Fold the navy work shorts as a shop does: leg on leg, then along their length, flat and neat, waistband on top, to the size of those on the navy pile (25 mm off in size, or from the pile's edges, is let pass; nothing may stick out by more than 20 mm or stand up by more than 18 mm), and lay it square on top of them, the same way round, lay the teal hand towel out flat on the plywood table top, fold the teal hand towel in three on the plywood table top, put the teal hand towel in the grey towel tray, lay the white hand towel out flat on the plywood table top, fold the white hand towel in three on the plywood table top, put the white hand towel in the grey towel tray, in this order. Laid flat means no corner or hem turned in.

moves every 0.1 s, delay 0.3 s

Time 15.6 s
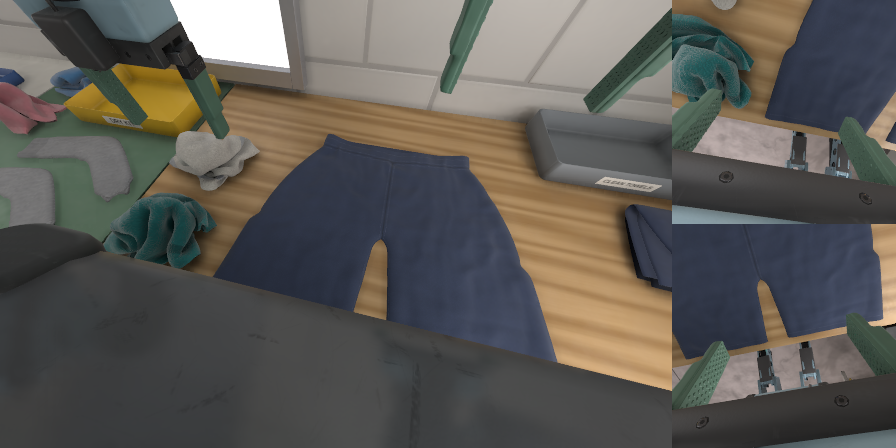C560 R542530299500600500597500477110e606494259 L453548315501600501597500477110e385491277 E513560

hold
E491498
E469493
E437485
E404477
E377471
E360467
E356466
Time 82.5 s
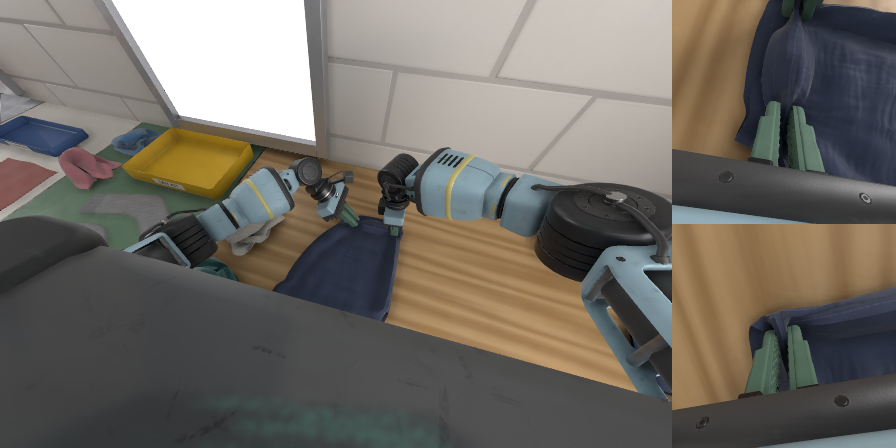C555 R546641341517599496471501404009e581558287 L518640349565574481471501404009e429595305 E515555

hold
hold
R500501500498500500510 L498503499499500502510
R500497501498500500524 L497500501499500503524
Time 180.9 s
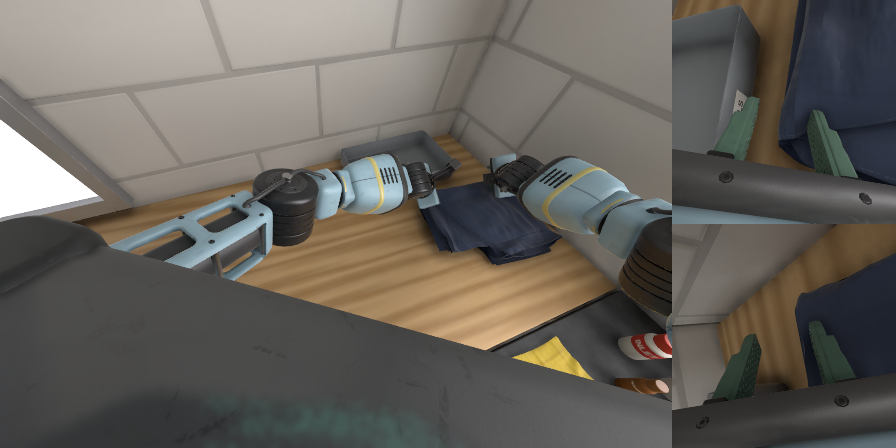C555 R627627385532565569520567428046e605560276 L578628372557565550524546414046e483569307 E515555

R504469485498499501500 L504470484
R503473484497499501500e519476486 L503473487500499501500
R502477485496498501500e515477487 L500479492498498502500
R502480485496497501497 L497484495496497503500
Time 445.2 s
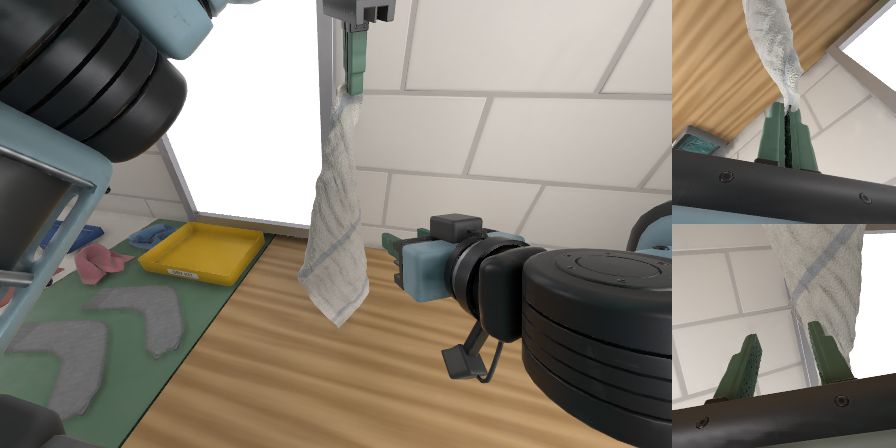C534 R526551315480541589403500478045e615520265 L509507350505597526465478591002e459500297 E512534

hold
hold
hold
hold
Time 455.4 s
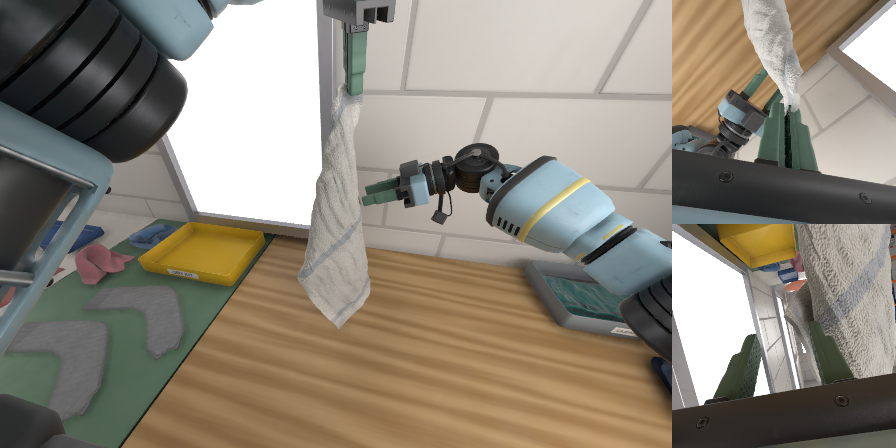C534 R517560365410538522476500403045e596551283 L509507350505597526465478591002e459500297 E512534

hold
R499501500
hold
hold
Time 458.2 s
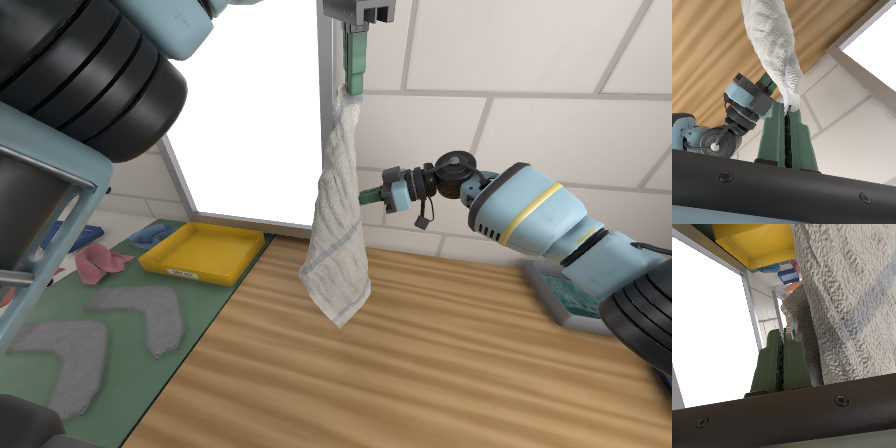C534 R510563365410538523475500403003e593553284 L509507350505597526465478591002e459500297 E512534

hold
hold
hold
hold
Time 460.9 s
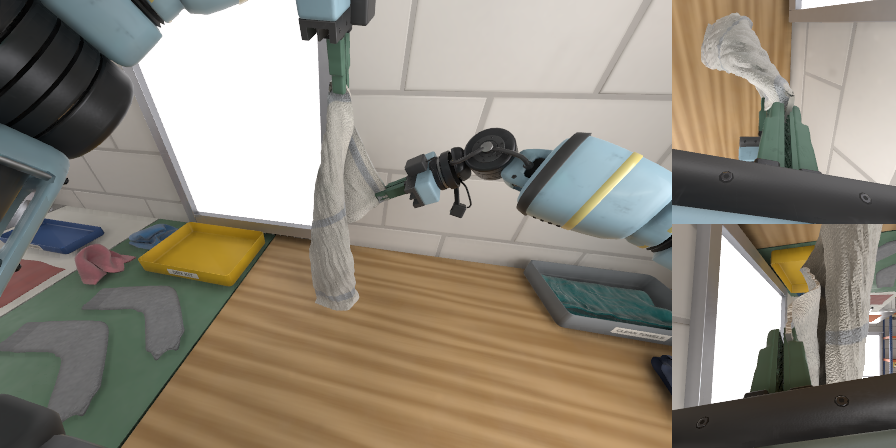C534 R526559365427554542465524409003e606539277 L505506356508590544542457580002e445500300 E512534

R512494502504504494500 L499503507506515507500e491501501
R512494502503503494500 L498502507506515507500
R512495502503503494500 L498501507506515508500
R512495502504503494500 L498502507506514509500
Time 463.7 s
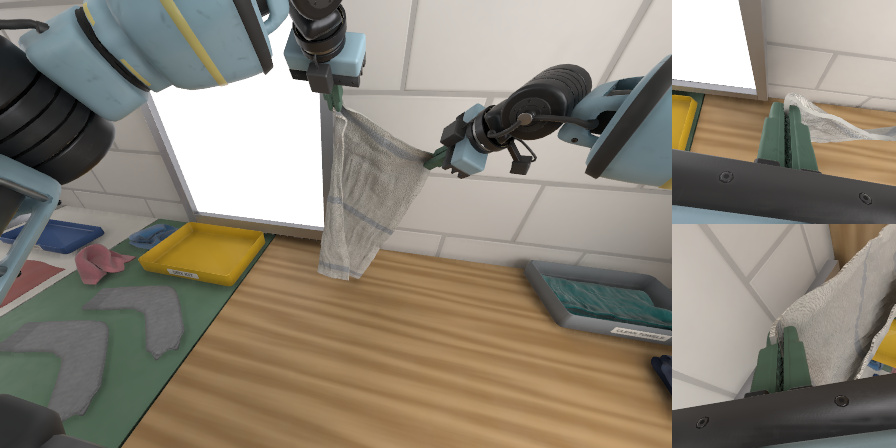C534 R553543372471562573466565432003e610516266 L503514375514568572596509473002e432509305 E512534

R508493503504503494500 L501505508506510510500
R509491504505504494500 L502506510507512511500
R509491505504503494500 L502506510507512511500
R509490505504503494500 L502506509507512512500
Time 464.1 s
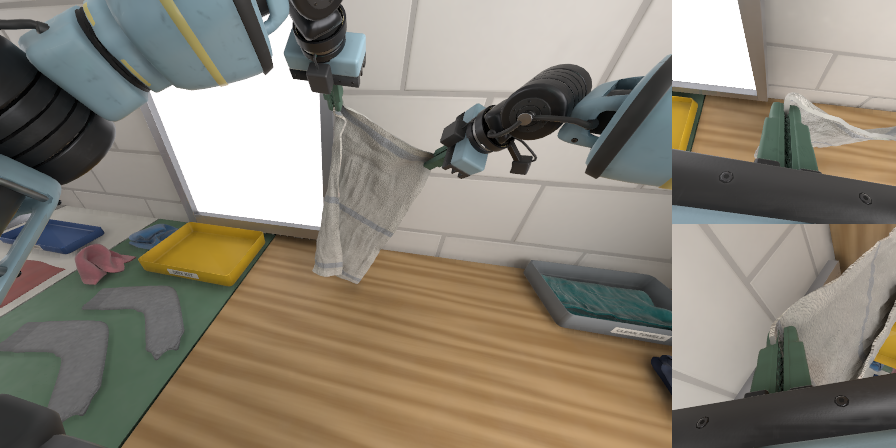C534 R553543372472561574467566433003e610516266 L503514375514568572595512471002e431509306 E512534

R509491504504503494500 L503506509507511513500
R509490504504504494500 L503506510507510513500
R508490505504504494500 L504506510507510513500
R508490505504503494500 L503507510507510513500
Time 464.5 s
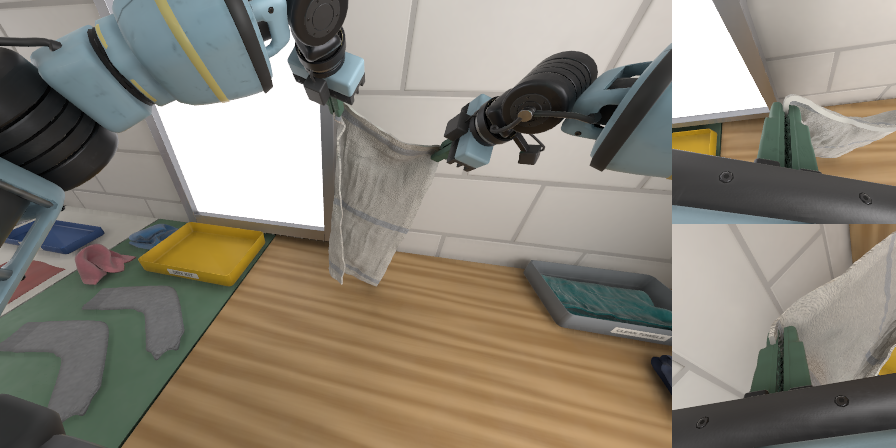C534 R557539374481559579470573439003e609513266 L503517380516562576585531457002e430511307 E512534

R508490505504503494500 L503507510507510513500e499501500
R507490505504503494500 L504506510507510513500
R507491505504503494500 L504505510507510513500
R508491505504503494500 L504505510507510513500
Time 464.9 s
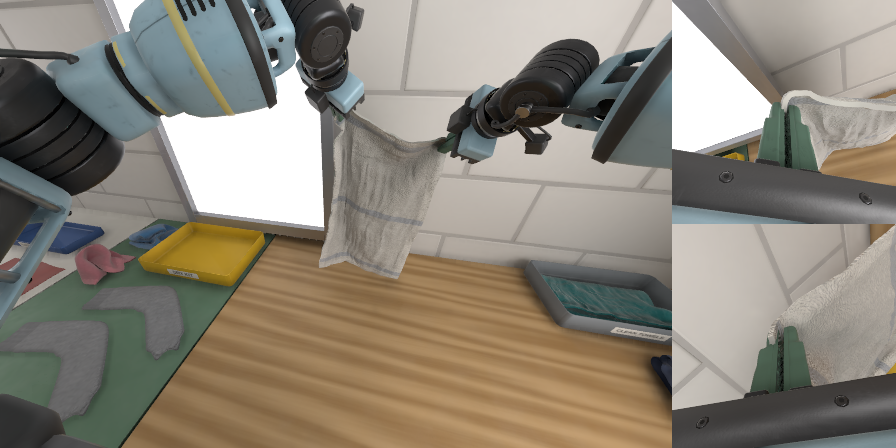C534 R561535376490555583474579444003e607510265 L505520384516557580570551450002e431513308 E512534

R507493506503503494500 L504505510507509513500
R506493506504503494500 L504503510507508513500
R506493506504503494500e493494501 L504503509507508514500
R507494507504503495500e492494502 L504502509508508514500
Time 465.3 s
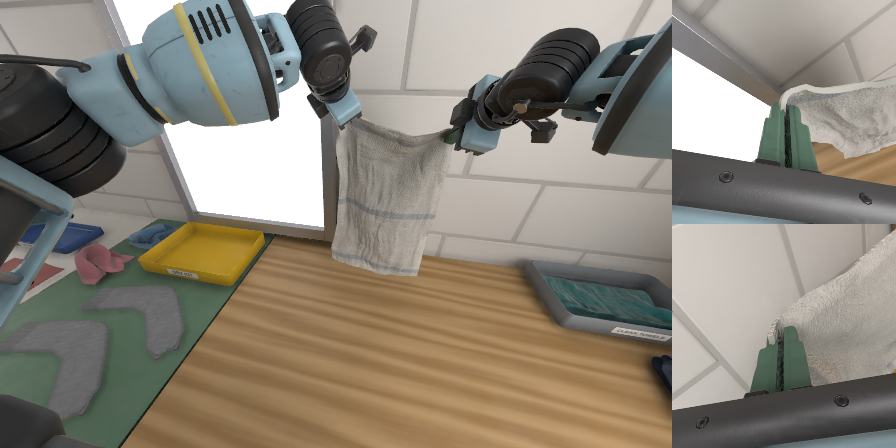C534 R564531378499551586478584450003e605508265 L506522388517552584551568447002e431513308 E512534

R507493507504503494500 L505502510508508514500
R507495507504504494500 L505503510507508514500
R507494508504504494500 L505502510507508514500
R506495508504503494500 L505501509507507514500
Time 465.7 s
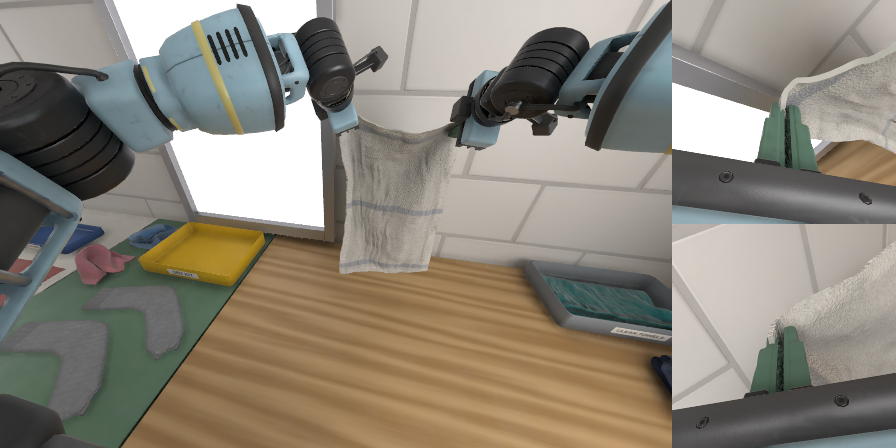C534 R567528381507546588483588455003e602506266 L508523393518546587529582451002e432514308 E512534

R505496507503503494500 L506501508507507514500e506498499
R505497506503502496500 L505500507506506511500e505497499
R503498504502501497500 L503500505504504507500
R501497502502501498500 L502499502503502504500
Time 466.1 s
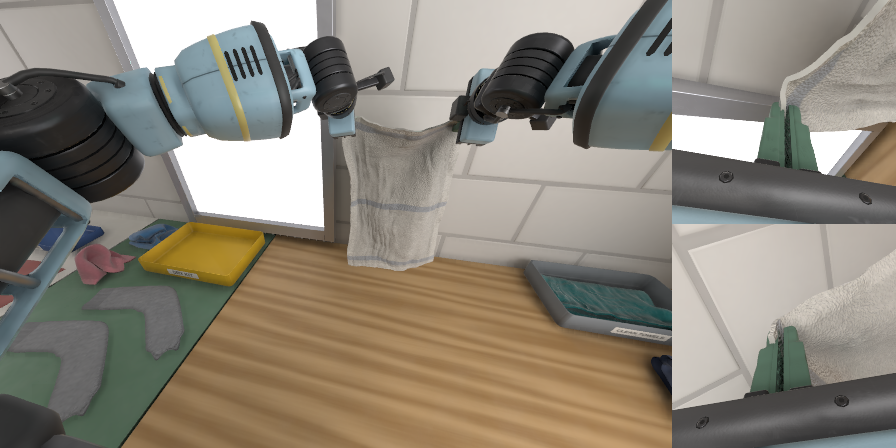C534 R569526385515541590489591460003e599506267 L510524397518541589506590457002e435515309 E512534

L501502500501501502500
hold
R501499500
hold
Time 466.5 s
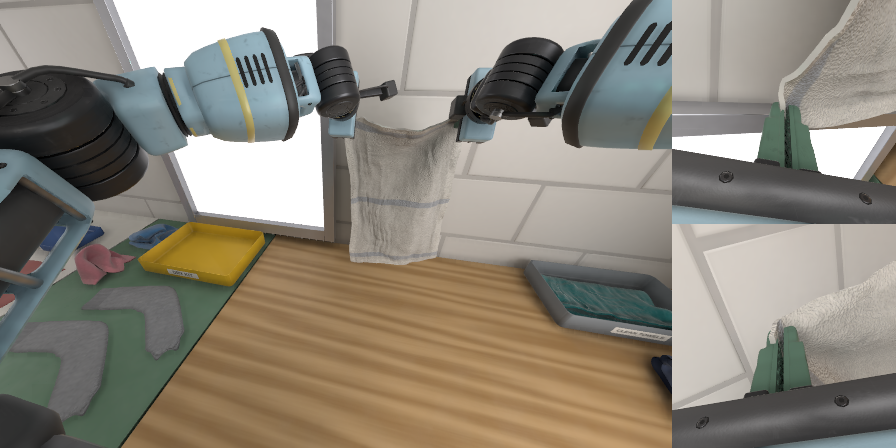C534 R571525387519537591492593463003e597505268 L512525399519537591492593464002e436514309 E512534

hold
hold
hold
hold
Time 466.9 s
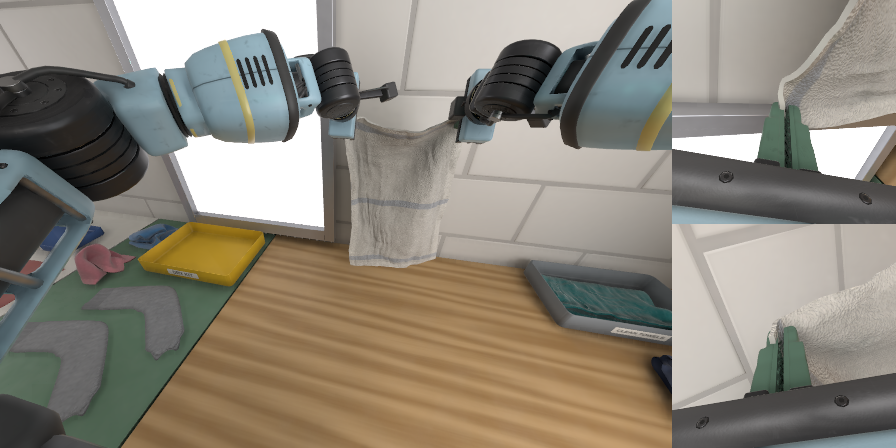C534 R571525387519537591492593464003e597506268 L512525399520537591492593464002e436514309 E512534

hold
hold
hold
hold
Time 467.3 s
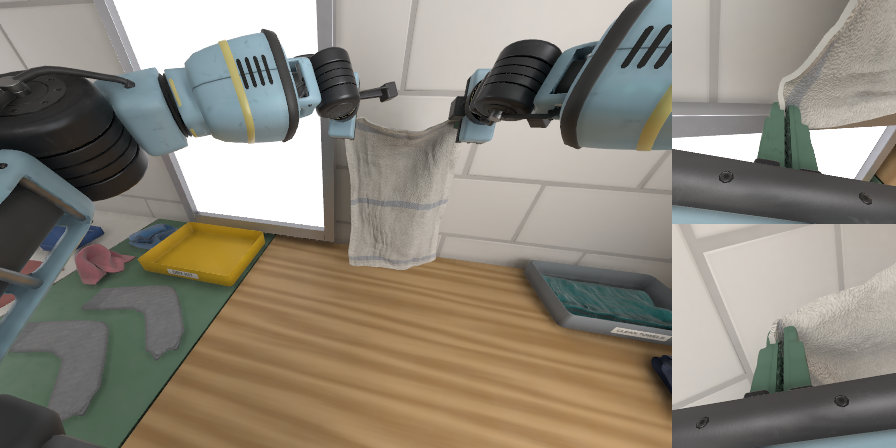C534 R571525387519537591492593464003e597506268 L512525399520537591492593464002e436514309 E512534

hold
hold
hold
hold
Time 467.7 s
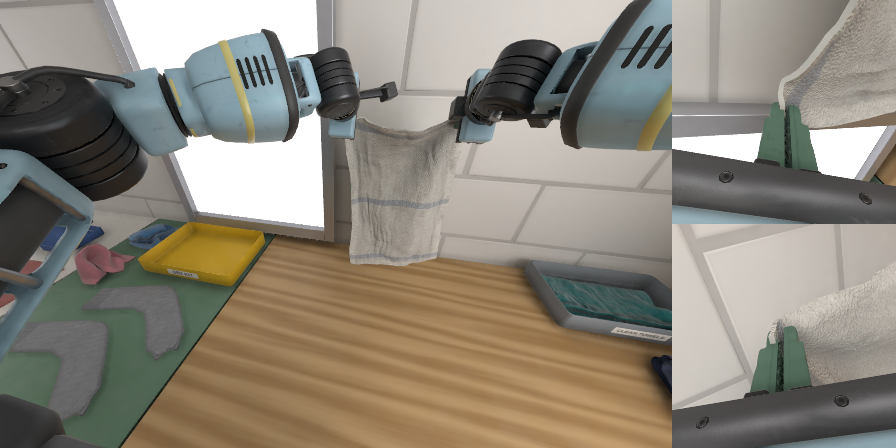C534 R571525387519537591492593464003e597506268 L512525399520537591492593464002e436514309 E512534

hold
hold
hold
hold
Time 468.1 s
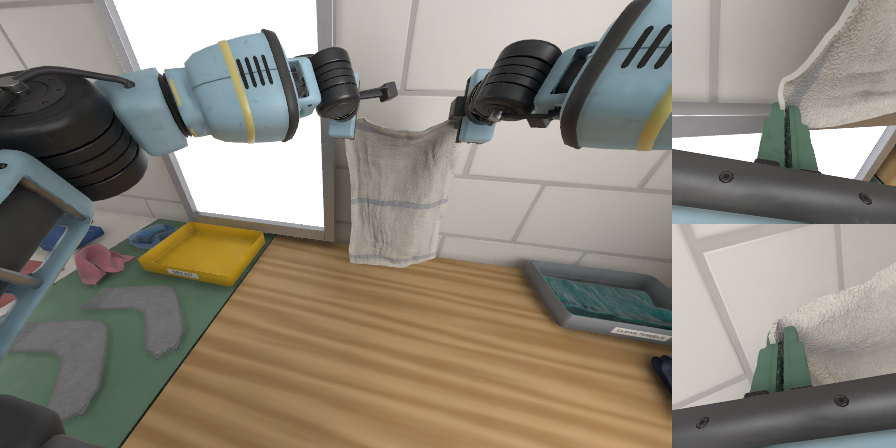C534 R571525387519537591492593464003e597506268 L512525399520537591492593464002e436514309 E512534

hold
hold
hold
hold
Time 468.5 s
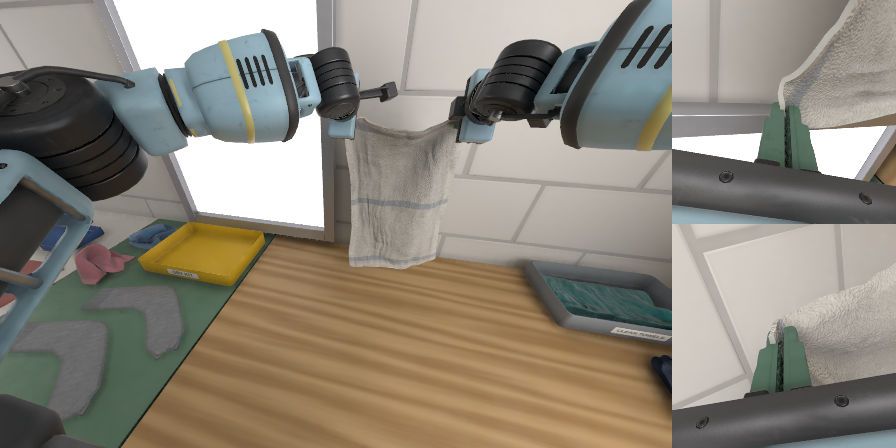C534 R571525387519537591492593464003e597506268 L512525399520537591492593464002e436514309 E512534

hold
hold
hold
hold
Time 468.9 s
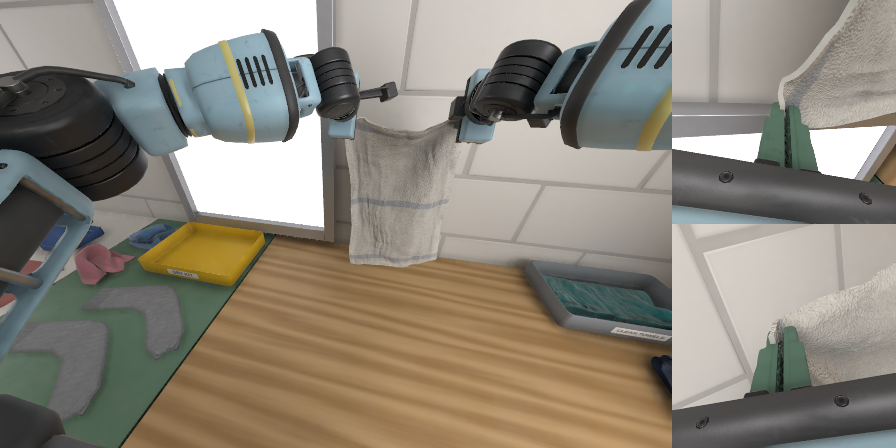C534 R571525387519537591492593464003e597506268 L512525399520537591492593464002e436514309 E512534

hold
hold
hold
hold
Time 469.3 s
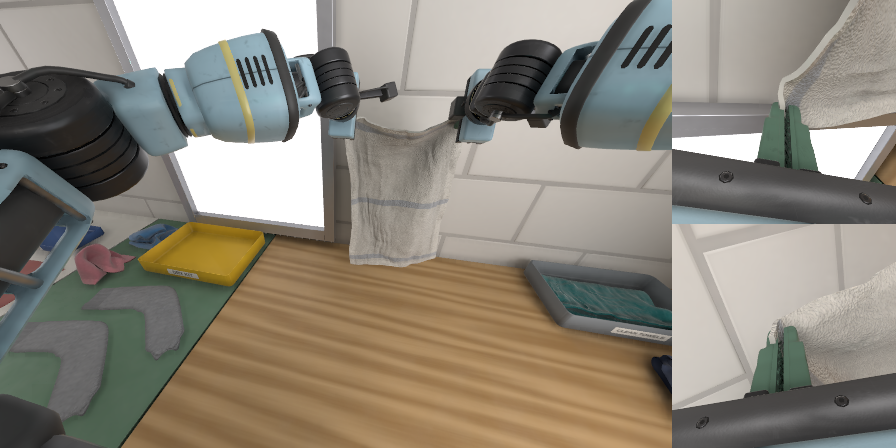C534 R571525387519537591492593464003e597506268 L512525399520537591492593464002e436514309 E512534

hold
hold
hold
R501501504502500499500 L499501504502500500500
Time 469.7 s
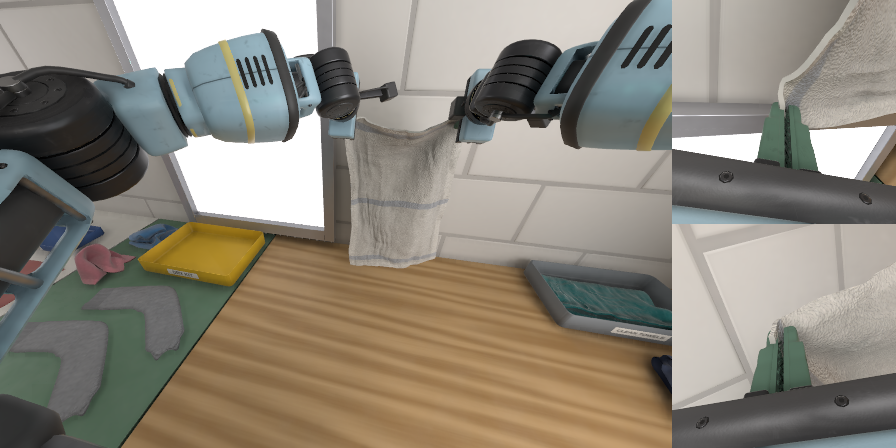C534 R571525387519537591492593464003e597506268 L512525399520537591492593464002e436514309 E512534

R502502508503500499500 L499502509503500499500
R502504512505500499500 L498504514505500499500
R503504514506500499500 L498504516506500499500
R503504512505500499500 L497504514505500499500
R501502508504500499500 L498502509504500499500
R501500504503500499500 L499501504
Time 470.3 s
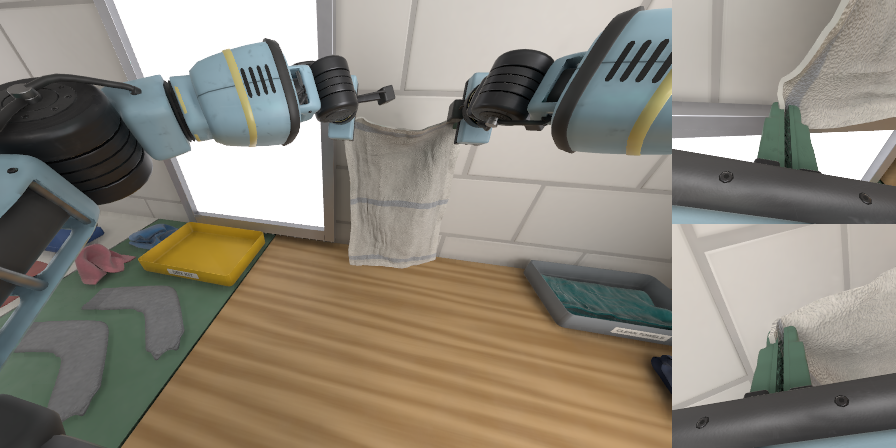C534 R571525389520533592493594467003e596507270 L511525402520533592493594467002e437516310 E512534

hold
L500499500501500500500
hold
hold
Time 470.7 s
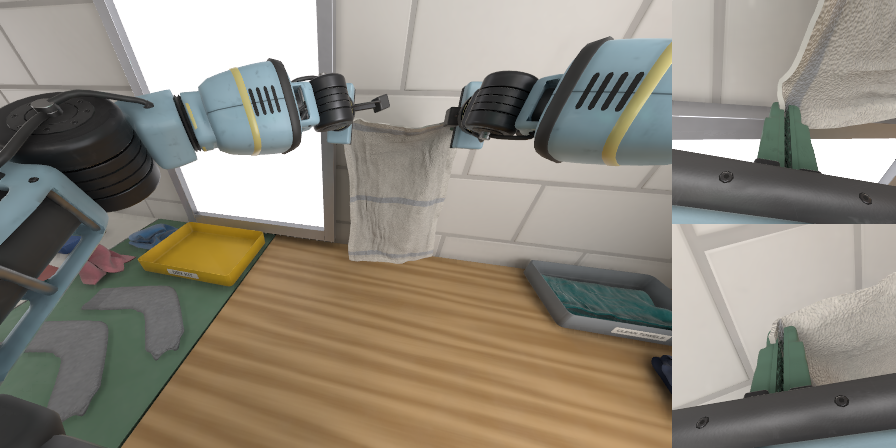C534 R572527393520528594494596472003e596510272 L511527406520528594494596472002e437519311 E512534

hold
hold
R499505497 L499505497
R498511494 L499511494
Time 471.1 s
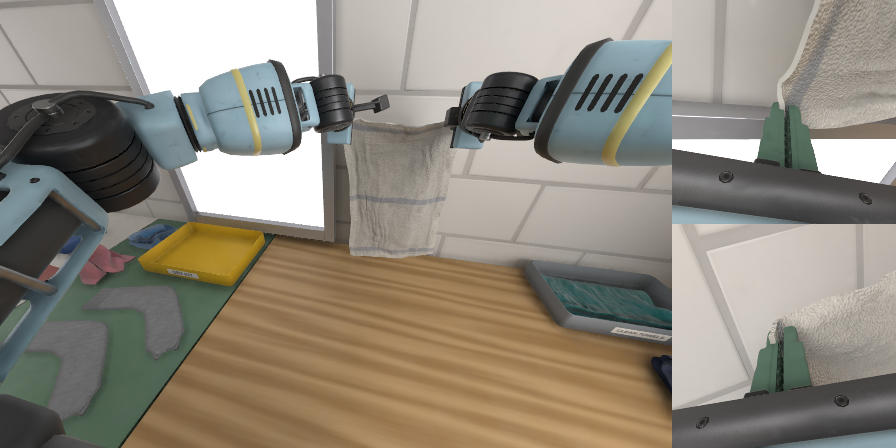C534 R572527393520528594494596473003e596510272 L511527407520528594494596473002e437519311 E512534

R498517492 L498517491
R498520490 L498520488
R498522487499500500500 L497522487499500501500e488504500
R497521486498500500500 L497522486498501501500e489500499
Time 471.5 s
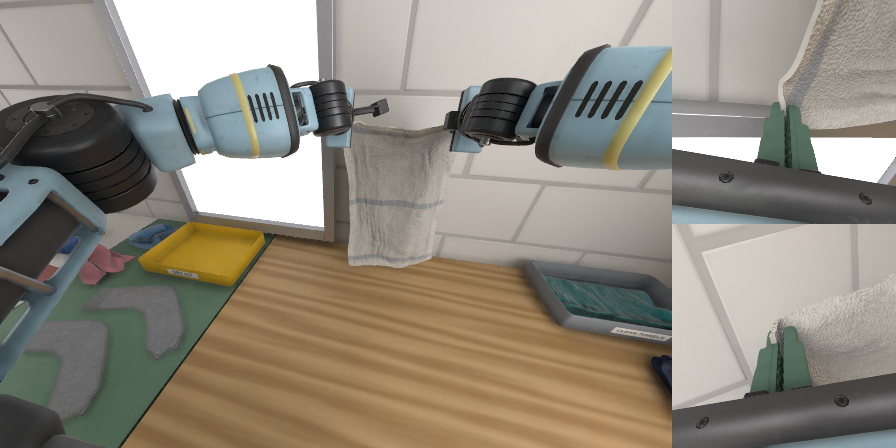C534 R572528392520528594494596473003e597510272 L510528406520527594494596473002e435520311 E512534

R497520485497500501500e508501495 L496520485497500501500e489502498
R497521485497500501500e507500496 L496521484496500501500e490505501
R497519484497500500500 L497519484497500501500e489503499
R496522483496500500500 L497522483497500501500
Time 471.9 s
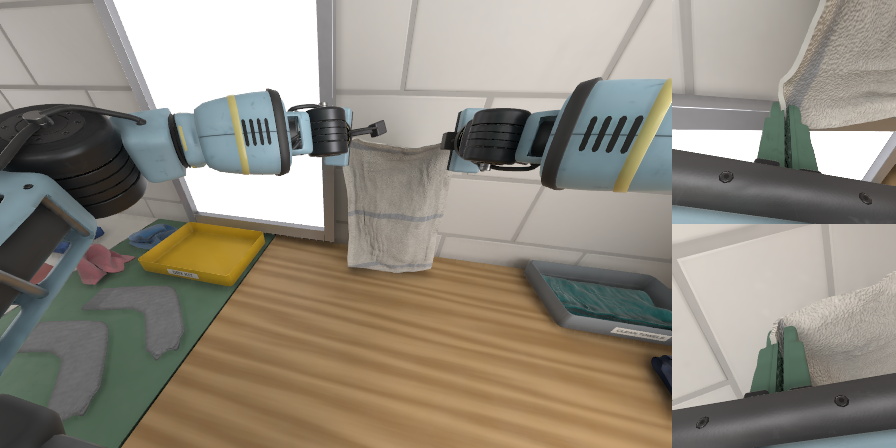C534 R571538387520529594494596472003e601512270 L509538400520529594494596472002e431521311 E512534

R496520483497500501500 L496520483497500501500
R496518483497500501500 L496518482497500501500
R496519482497500500500 L496519481497500501500
R496519481497500500500 L496519481497500501500
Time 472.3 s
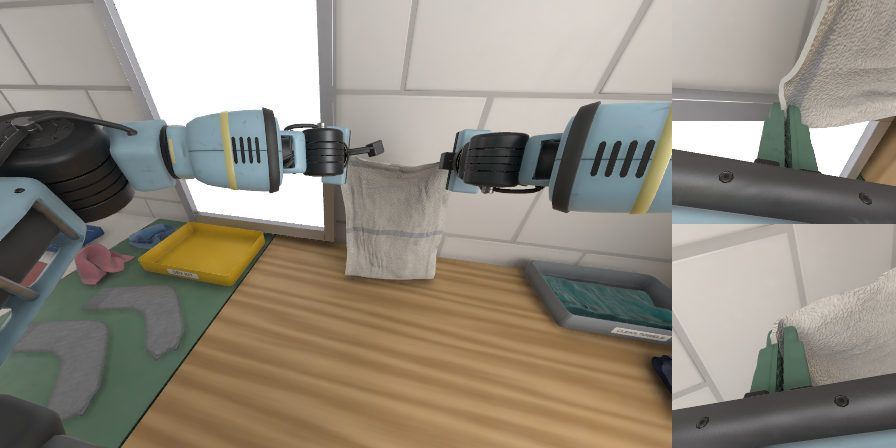C534 R569547380519534592493594467003e604512268 L508547393520534592493594467002e427523311 E512534

R496519480497500501500 L495519480497500501500
R496517479497500501500e505498495 L495517480497500501500
R495517478497500500500e505498495 L496516479496500501500
R495515479497500500500e505500496 L496515479
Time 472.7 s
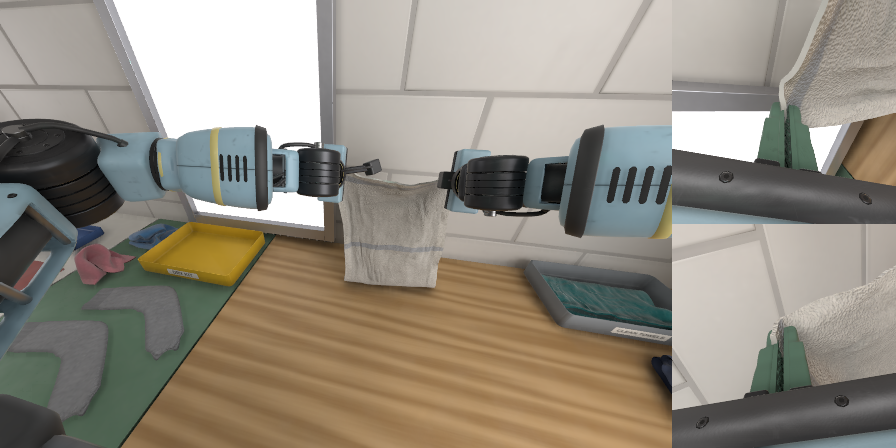C534 R568555372519538591493593463003e608514267 L506555385520538591492593463002e423525311 E512534

R496513483497500501500 L496513483497500501500
R497508488 L497508488
R498503494499500500500 L499503494499500500500
Le499497499
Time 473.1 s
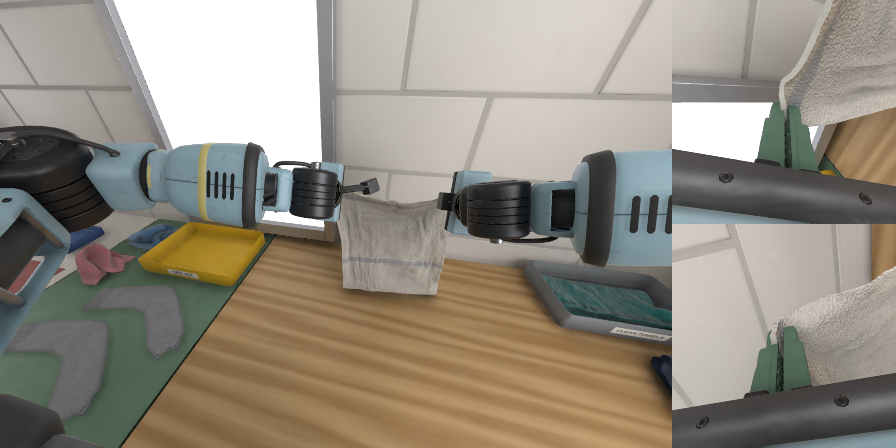C534 R566561364519541589492591460003e610514265 L505561377519542589491591459002e419527311 E512534

R500501500499500500500 L500500500
hold
hold
hold
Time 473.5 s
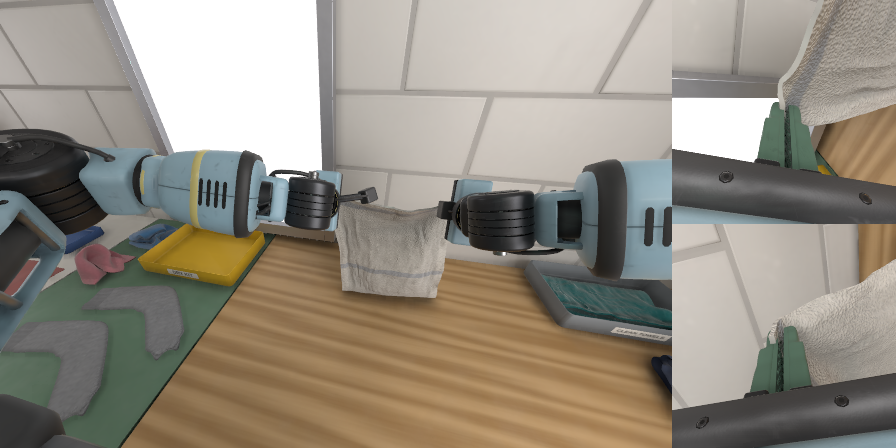C534 R565564359519543588491590458003e611514264 L503564373519543588491590458002e418527311 E512534

hold
hold
B493500500
B479500500
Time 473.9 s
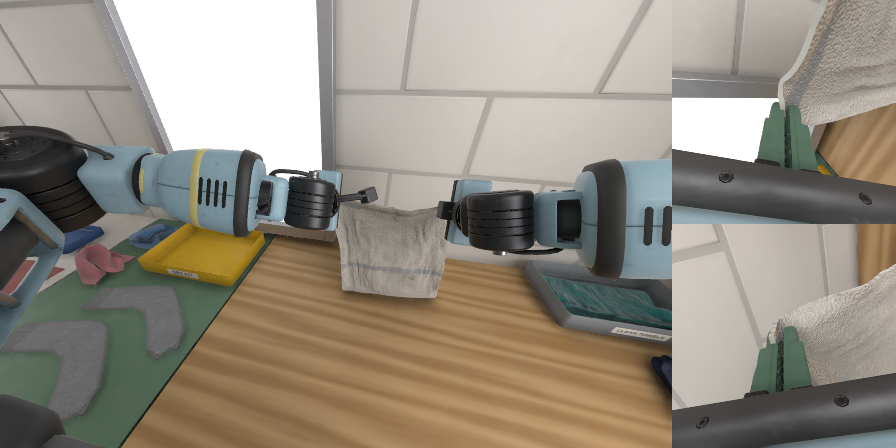C534 R565564359518544588491590457003e611514264 L503564373519543588491590458002e418526310 E512534

B463500500
B452500500
B451500500
R500499499 B459500500
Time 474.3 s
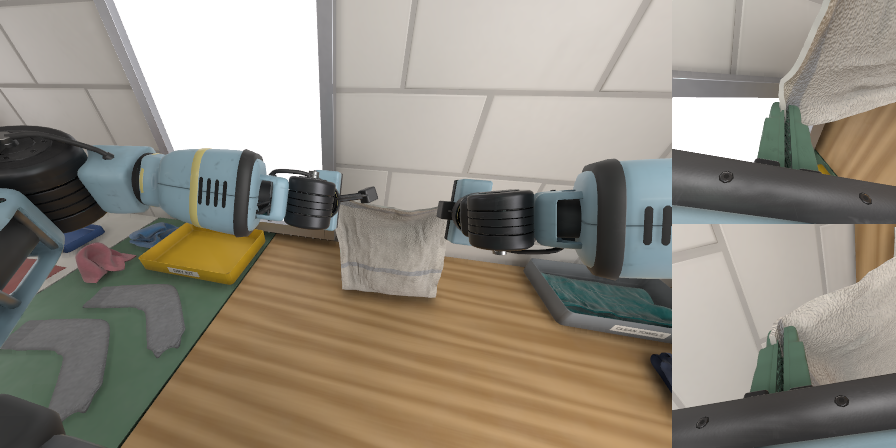C534 R565565359518544588491590457003e611514262 L503565372519544588491590457002e418526309 E512534

B474499500
hold
hold
hold
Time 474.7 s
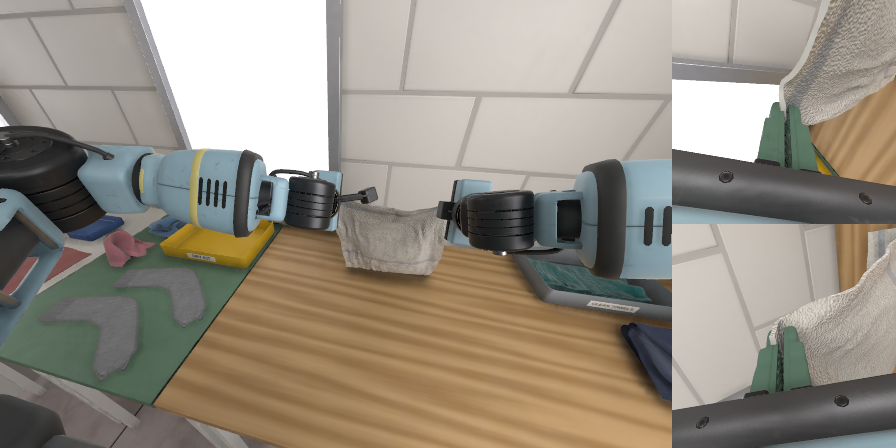C533 R565563360518543588491590458003e611514266 L504563373519543588491590458002e419526312 E512534

hold
hold
hold
hold
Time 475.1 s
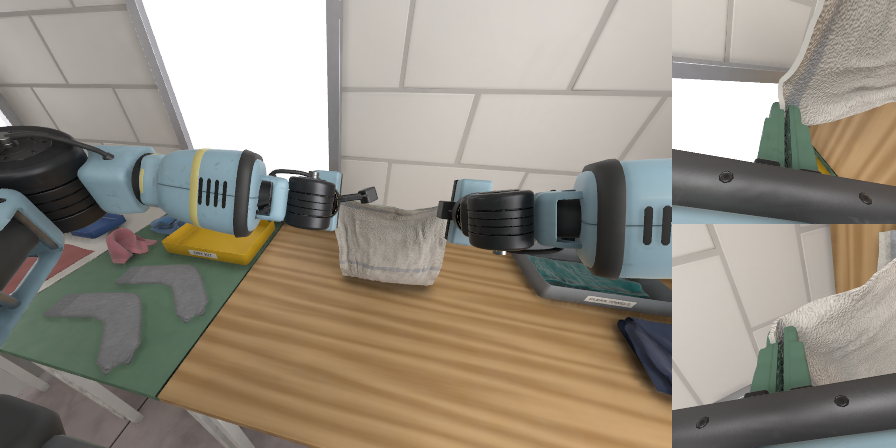C534 R565564360518544588491590457003e611514264 L503564373519544588491590457002e418526310 E512534

hold
hold
hold
hold
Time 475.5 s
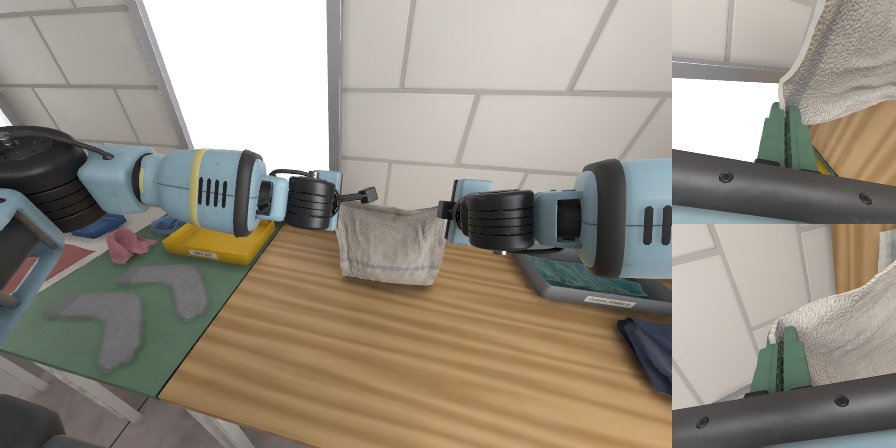C534 R565564360518544588491590457003e611514264 L503564373519543588491590458002e418526311 E512534

hold
hold
hold
hold
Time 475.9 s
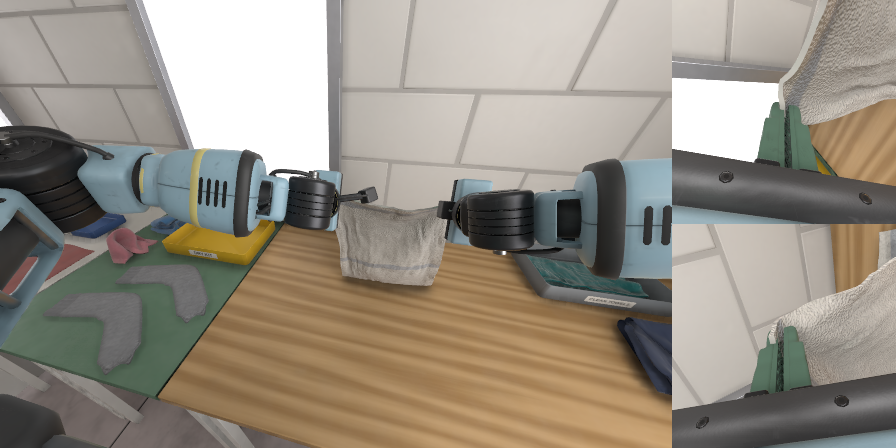C534 R565564360518544588491590457003e611514264 L503564373519543588491590458002e418526311 E512534

hold
hold
hold
hold
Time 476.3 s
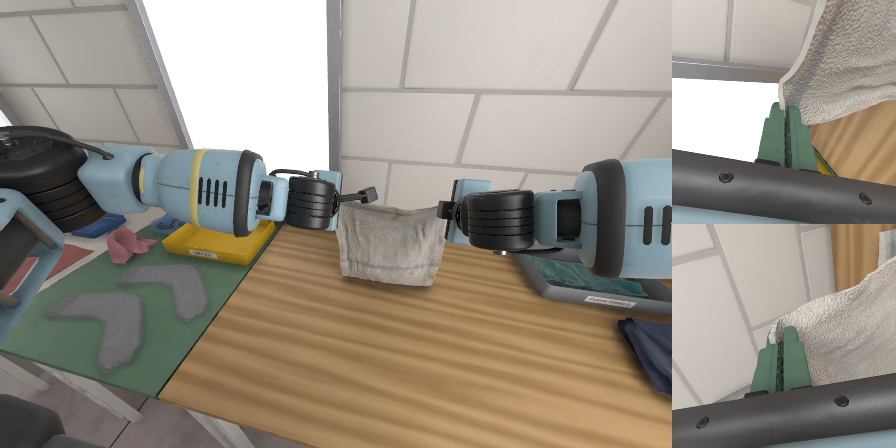C534 R565564360518544588491590457003e611514264 L503564373519543588491590458002e418526310 E512534

hold
hold
hold
hold
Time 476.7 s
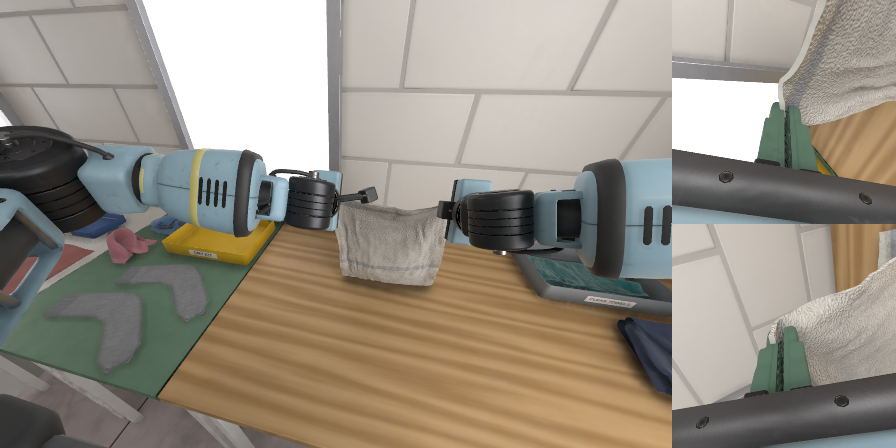C534 R565564360518544588491590457003e611514264 L503564373519543588491590458002e418526310 E512534

hold
hold
hold
hold
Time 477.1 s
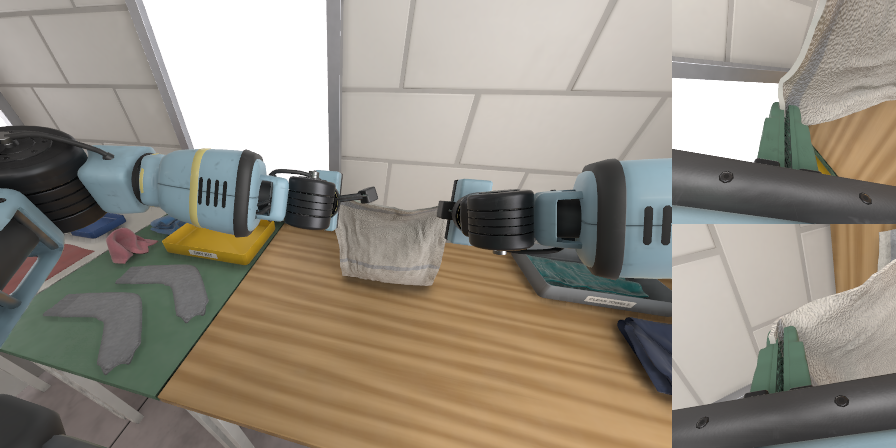C534 R565564360518544588491590457003e611514264 L503564373519543588491590458002e418526310 E512534

hold
hold
R499505495499500500500 L499505495499500500500
R498511490498500500500 L498511490498500501500
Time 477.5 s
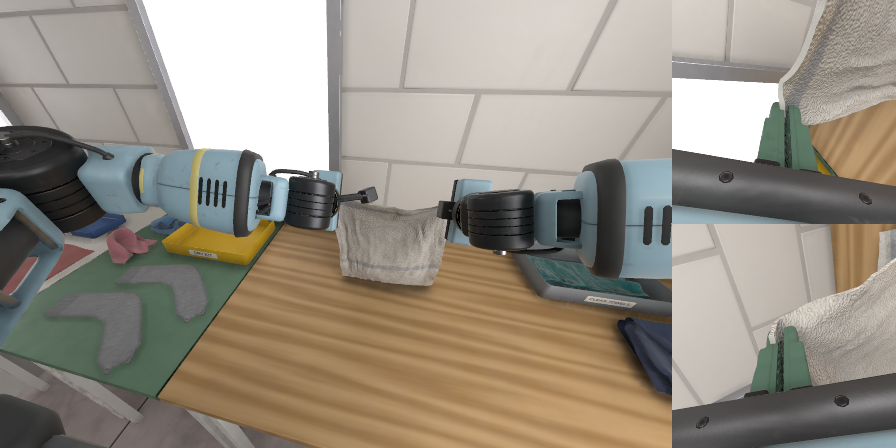C534 R565564360518544588491590457003e611514264 L503564373519543588491590458002e418526310 E512534

R497518486497500501500 L497518486497500501500
R496521483497500501500 L496521483496500501500
R496523481496500501500 L495523481496500501500
R496523480496500501500 L495523480496500501500
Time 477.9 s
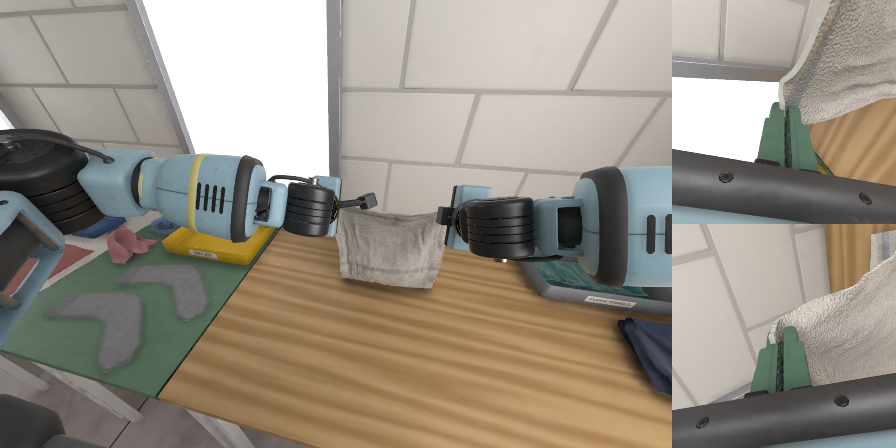C534 R564567357518545587491589456003e612515264 L503567370519545587490589456002e418527311 E512534

R496523480496500501500e501504501 L496523480496500501500e499506501
R496523480496500500500 L496523481496500501500e500505501
R496523480496500500500 L496523481496500501500
R496524480495500501500 L496524480495500501500
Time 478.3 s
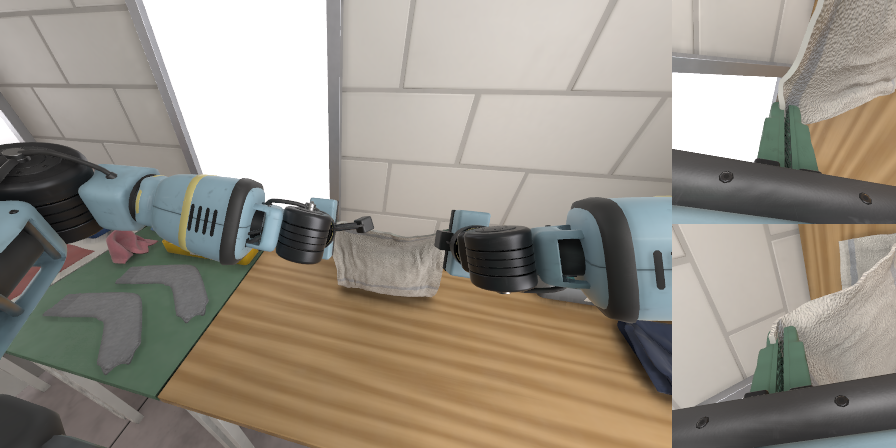C534 R563576350518549585490587452003e614518264 L501576363518549585490587452002e416531311 E512534

R496523481496501501500 L496522481496500501500
R496523481496500501500 L496523481496500501500
R496524480496500501500 L496523481496500501500
R496523480496500501500e499507504 L496523480496500501500e502508502
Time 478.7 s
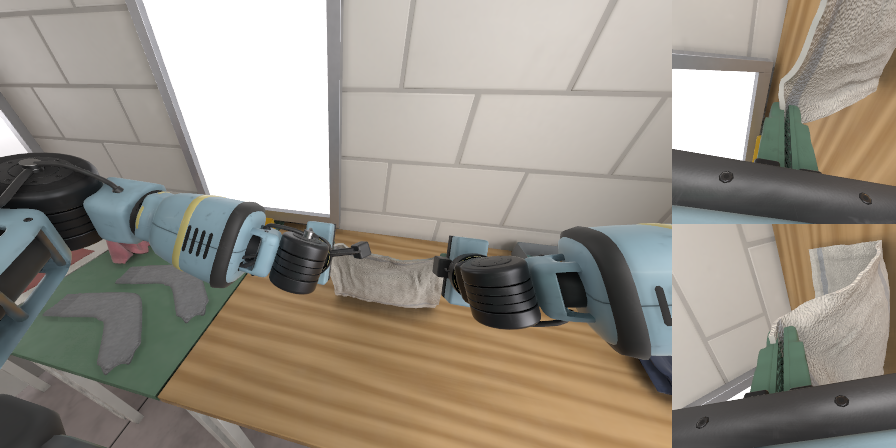C534 R561586341517554582489584447003e614521265 L499586354518554582489584447002e416534312 E512534

R496523480496500501500 L496523480496500501500e503508502
R496522481496500501500 L496523481496500501500e503510502
R496523480495500500500 L496523480495500501500e502512502
R496524480496500500500 L496523480496500501500e503512502
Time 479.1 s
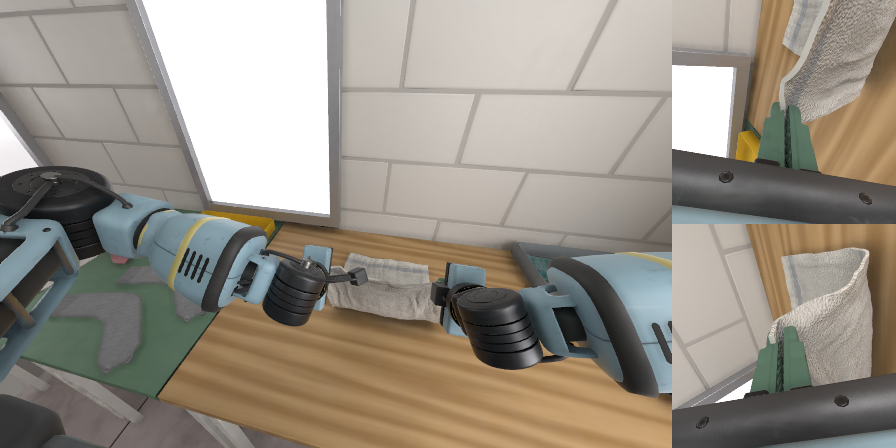C534 R559597331516559579488581442003e614525267 L498596345517559579487581442002e416538312 E512534

R495523480496500501500 L496523480496500501500
R496523481496500501500 L496522481496500501500
R496523481496500501500 L496523481496499501500
R496523480496500501500 L496523481496500501500
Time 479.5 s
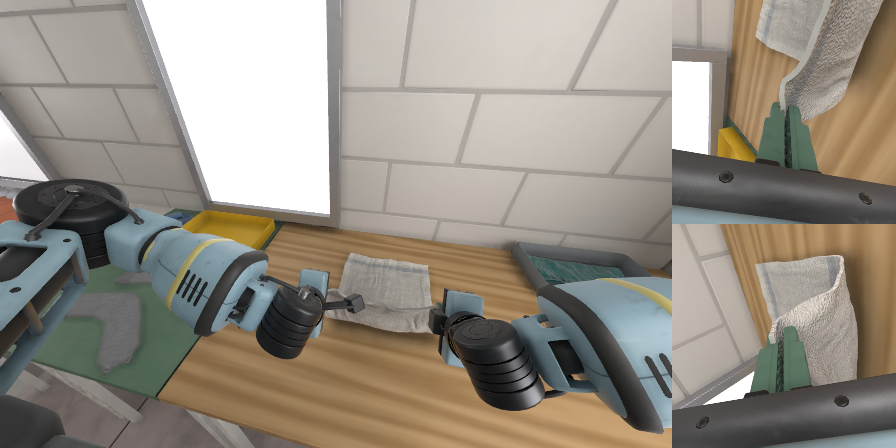C534 R558606323516563576487577438003e613529269 L496606337516564575486577438002e417543313 E512534

R496523480496500501500 L496523480496500501500
R496523480496500500500e495514506 L496522480496500500500e505513501
R496523480496500501500e494514506 L496523480496500500500
R496523480496500501500 L496522481496500501500
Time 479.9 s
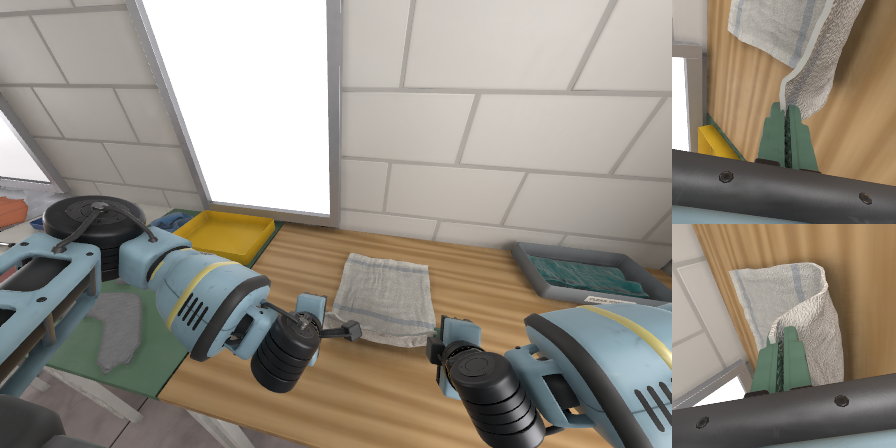C534 R556616314515568572486574434003e613536272 L494616328515568572486573433002e419549314 E512534

R496523480496500501500 L496523480496500501500
R496523480496500500500 L496523480496500501500
R496523481496500501500 L496523481496500501500
R496524480496500501500 L496523481496500501500
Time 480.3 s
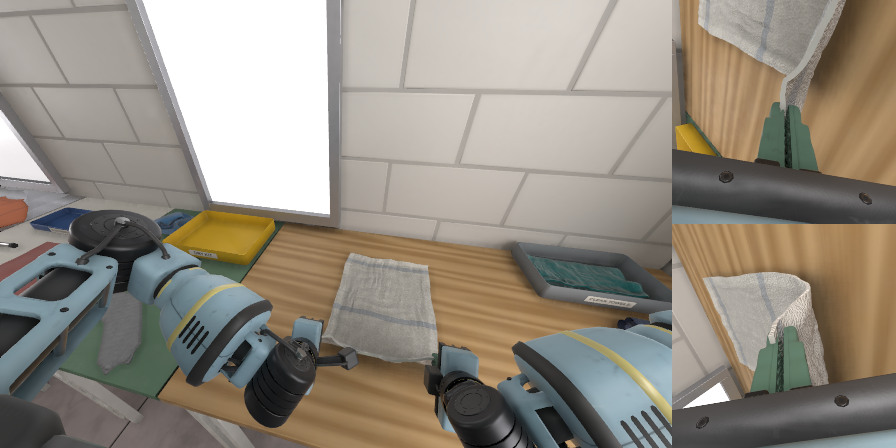C534 R554626306514572568485570430003e611543274 L492626320514572568485569430002e421555314 E512534

R496524480495500501500e494518504 L496524481495500501500e505516498
R496524480495500501500e493517503 L495524480495500501500e505515498
R495523480495500501500 L495522479495500501500
R496520479495500501500 L496519479495500501500
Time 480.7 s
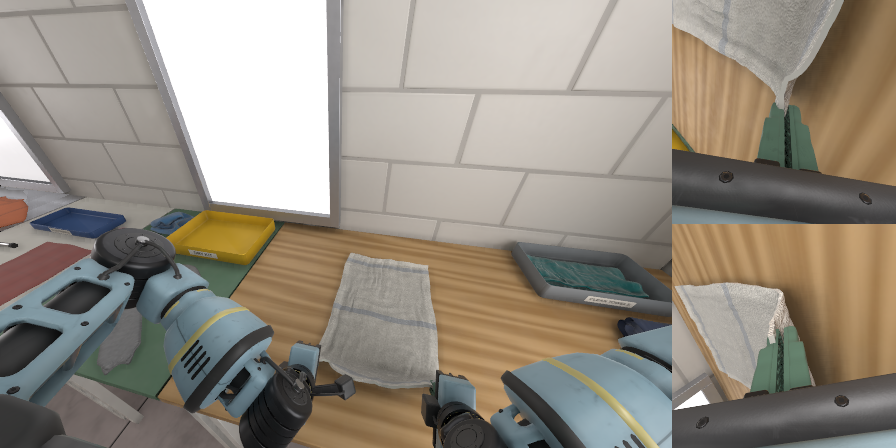C534 R552636297514575564484566426003e609552276 L491636312514576564484565426002e422564314 E512534

R496514482496500501500 L497514482496500501500
R497508487 L497509487
R498504493499500500500 L498504493499500500500
R499502497499500500500
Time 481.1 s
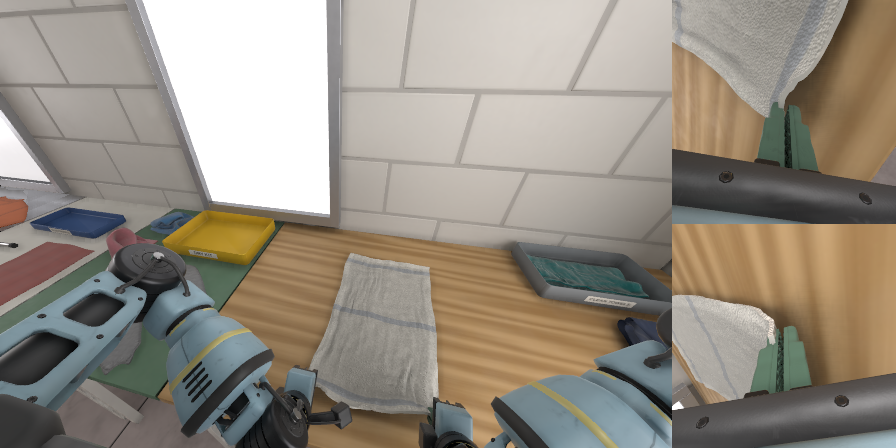C534 R551645289513580559483560422003e607560277 L489645303512580559484560422002e424570313 E512534

hold
hold
hold
hold
hold
